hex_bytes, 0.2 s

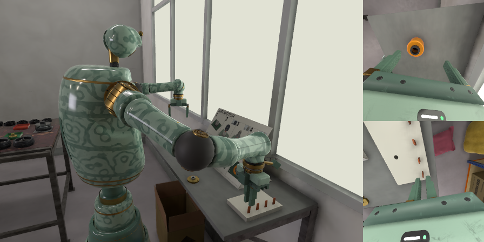R 242 474 649, 0 100 -1, 41 -1 -91, 13. L -18 384 1467, 0 100 0, 100 0 8, 110. Base. Camera 1404, 0 28 96, 100 -1 0

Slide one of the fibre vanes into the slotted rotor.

8037FA87B800800800E0A800800800800800800000800800800
